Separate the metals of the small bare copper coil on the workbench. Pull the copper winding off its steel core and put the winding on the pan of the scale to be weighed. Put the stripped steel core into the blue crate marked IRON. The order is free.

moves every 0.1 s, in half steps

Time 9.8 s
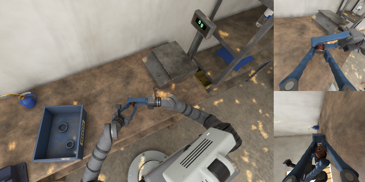C562 R495732359402520510521597514019e632756334 L501735351540553575591487461035e444748241

hold
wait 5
R505498504
R511496509e514490508
R514494514
R515492517
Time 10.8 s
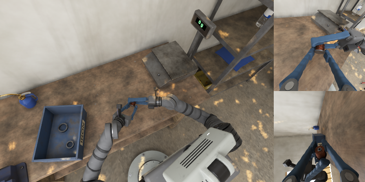C562 R496732359402520510521597513019e633755334 L502735352540553575591486461035e445749242

R514492518
R512492520
R514492521
R514492524
R513490528
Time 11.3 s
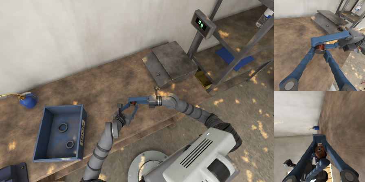C562 R497732360402520510521597513019e634755335 L503735353540552575591487460035e445749243

R512490533
R512490530
hold
hold
hold
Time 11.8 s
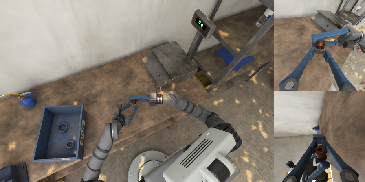C562 R498731363402520510521597513019e635753337 L502735352540552575591487461035e445749242

hold
hold
R504494514
R504494521
R504492527
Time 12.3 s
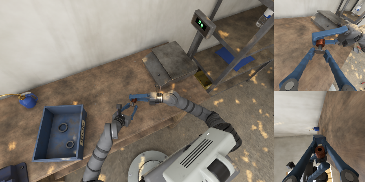C562 R498731365402520510521597513019e635752338 L502735352540552575591487461035e445749241

R506492531503500500500 L492504494
R515490540508502496500 L472500483496492499500
R528490548515502491500 L447496471491482498500
R544490560523502487500e546448539 L418486458488474496500
R560488576531504484500e560434543 L397480449482466496500
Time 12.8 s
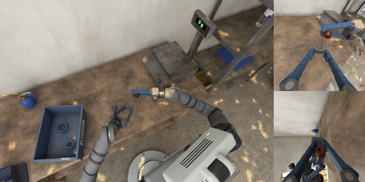C562 R503729374403523513525594521019e638747343 L493734347534555576594484471035e442747237

R573486588535506482500e570424540 L383472445478462495500
R581484595536506480500 L375468442478460495500
R585484598538508481500 L372464442477458494500e444440461
R589484601538508481500 L372464439475458496500e444434461
R590486599538510481500 L369464440474458497500e445428464
